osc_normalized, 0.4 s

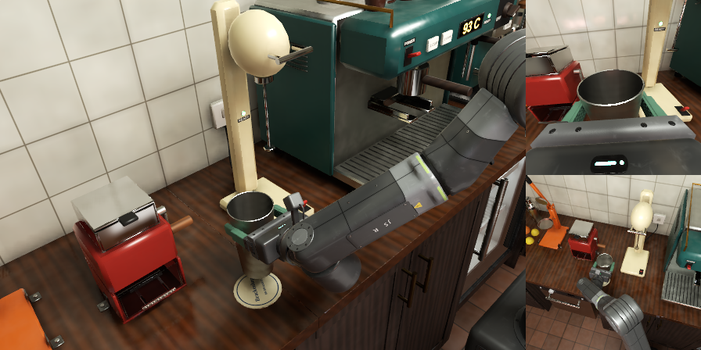R 427 -491 166, -1 -98 -18, -100 1 0, 85. Camera 790 54 718, -49 -66 -57, -77 64 -8

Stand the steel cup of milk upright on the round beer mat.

[0.130, 0.089, -0.133, 0.000, 0.000, 0.000, -0.31]
